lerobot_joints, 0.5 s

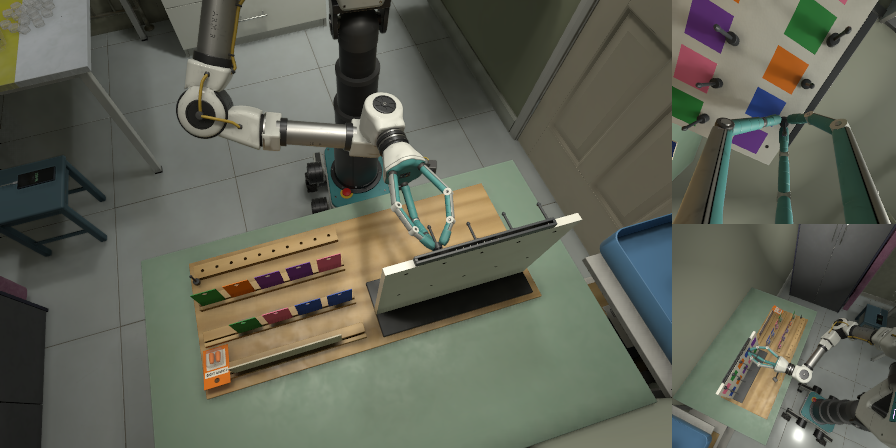R joints 39 28 -89 107 -53 -74 99, 597 35 253, 99 14 0, 0 0 100, 10, tips 0 -11 199, 10 6 199, -10 5 199. Torso joints 455. Base. Camera 851 -149 889, -44 3 -90, 13 99 -4
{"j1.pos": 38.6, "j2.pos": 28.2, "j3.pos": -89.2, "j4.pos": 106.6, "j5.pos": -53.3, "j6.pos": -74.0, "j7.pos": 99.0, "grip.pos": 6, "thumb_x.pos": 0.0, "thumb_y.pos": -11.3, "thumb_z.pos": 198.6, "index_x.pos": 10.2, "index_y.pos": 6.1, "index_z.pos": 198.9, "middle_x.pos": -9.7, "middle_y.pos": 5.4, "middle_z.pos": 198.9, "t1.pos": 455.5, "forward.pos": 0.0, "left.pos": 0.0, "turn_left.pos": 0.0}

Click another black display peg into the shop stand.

{"j1.pos": 39.0, "j2.pos": 27.9, "j3.pos": -88.7, "j4.pos": 105.7, "j5.pos": -52.8, "j6.pos": -73.2, "j7.pos": 99.1, "grip.pos": 0, "thumb_x.pos": 0.0, "thumb_y.pos": -2.1, "thumb_z.pos": 195.7, "index_x.pos": -3.6, "index_y.pos": -1.0, "index_z.pos": 193.1, "middle_x.pos": 3.4, "middle_y.pos": -1.7, "middle_z.pos": 193.7, "t1.pos": 455.5, "forward.pos": 0.0, "left.pos": 0.0, "turn_left.pos": 0.0}
